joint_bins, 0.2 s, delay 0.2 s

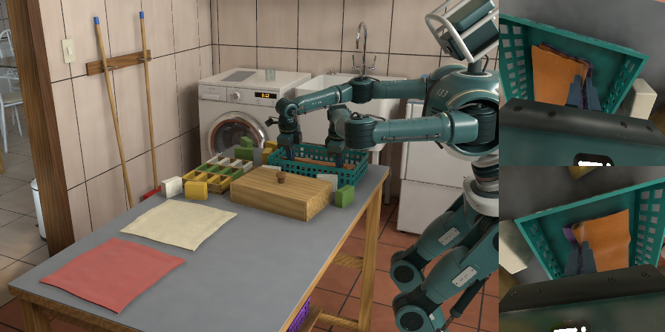R joints 88 2 -98 42 -93 94 54, 593 -97 55, -5 -23 -97, -25 -94 24, 4. L joints 86 14 -94 94 -88 73 -115, 415 -52 53, -6 -22 -97, 23 94 -23, 6. Torso joints 347. Base. Camera 365 1658 693, 20 -91 -35, -98 -21 -1

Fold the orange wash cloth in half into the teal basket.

126 121 127 116 127 129 123 4 126 131 128 129 128 126 125 18 128 128 128 128
